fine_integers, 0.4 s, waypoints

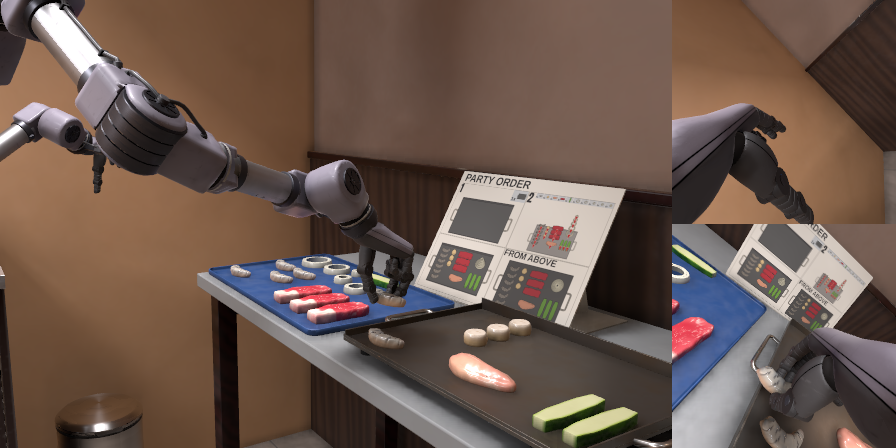R 404 -639 943, 0 0 -100, 90 -45 0, 19, tips 15 28 124, 22 62 125, 5 63 125, -12 42 57, -28 40 52. L 513 236 1088, 39 28 -88, -86 -23 -45, 96, tips 15 12 123, 26 -105 124, 5 -106 125, -16 -106 122, -40 -102 103. Base. Camera -557 -1190 1261, 82 55 -17, 56 -83 0
40382,-63947,94338,-26706,-16542,-1,1903,1546,2842,12385,2174,6154,12513,500,6336,12540,-1170,4244,5733,-2762,3964,5187,51330,23608,108776,-21411,15798,-2105,9600,1505,1197,12309,2592,-10542,12444,500,-10619,12530,-1612,-10633,12168,-3972,-10202,10318,0,0,0

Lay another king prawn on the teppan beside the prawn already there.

39052,-68553,90981,-26409,-16981,-23,437,1652,3477,12231,2181,5738,12450,500,6127,12468,-1159,4245,5761,-2761,3967,5180,51350,23639,108794,-21404,15785,-2094,9600,1500,1194,12310,2592,-10540,12445,500,-10616,12531,-1612,-10633,12168,-3972,-10201,10319,3,3,0
